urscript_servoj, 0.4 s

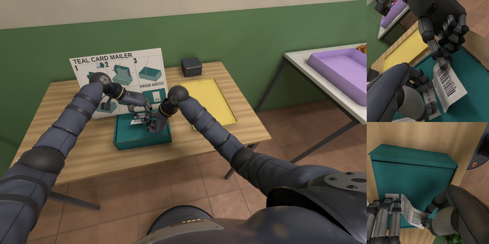R joints 30 8 -33 97 49 -89 172, 529 48 902, 43 84 -33, -41 -14 -90, 0, tips 15 40 124, 17 53 125, 6 45 63, -10 42 56, -22 42 51. L joints 56 16 -48 60 80 -81 -66, 599 61 870, 1 0 -100, 8 100 0, 26, tips 15 -26 124, 21 -68 125, 4 -67 125, -13 -68 121, -27 -70 109. Torso joints 712. Base. Head -15 54. Camera 119 -18 1414, 58 -15 -80, -25 -97 0
servoj([0.5303, 0.1471, -0.5717, 1.6973, 0.8598, -1.5580, 3.0006]) # right
rq_move(255) # right
set_thumb([0.015, 0.040, 0.124]) # right
set_index([0.017, 0.053, 0.125]) # right
set_middle([0.006, 0.045, 0.063]) # right
set_ring([-0.010, 0.042, 0.056]) # right
set_little([-0.022, 0.042, 0.051]) # right
servoj([0.9752, 0.2768, -0.8341, 1.0462, 1.3929, -1.4081, -1.1600]) # left
rq_move(185) # left
set_thumb([0.015, -0.026, 0.124]) # left
set_index([0.021, -0.068, 0.125]) # left
set_middle([0.004, -0.067, 0.125]) # left
set_ring([-0.013, -0.068, 0.121]) # left
set_little([-0.027, -0.070, 0.109]) # left
set_torso([0.712])
set_base([0.000, 0.000, 0.0000])
set_head([-0.2544, 0.9358])

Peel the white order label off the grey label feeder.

servoj([0.5276, 0.1433, -0.5703, 1.7142, 0.8505, -1.5776, 3.0125]) # right
set_thumb([0.015, 0.036, 0.124]) # right
set_index([0.016, 0.059, 0.125]) # right
set_middle([0.006, 0.045, 0.062]) # right
set_ring([-0.010, 0.042, 0.057]) # right
set_little([-0.022, 0.042, 0.050]) # right
servoj([0.9711, 0.2731, -0.8355, 1.0313, 1.3927, -1.4043, -1.1694]) # left
rq_move(183) # left
set_thumb([0.015, -0.027, 0.124]) # left
set_index([0.021, -0.069, 0.125]) # left
set_middle([0.004, -0.069, 0.127]) # left
set_ring([-0.013, -0.069, 0.121]) # left
set_little([-0.027, -0.071, 0.109]) # left
set_torso([0.711])
set_base([0.000, 0.000, 0.0005])
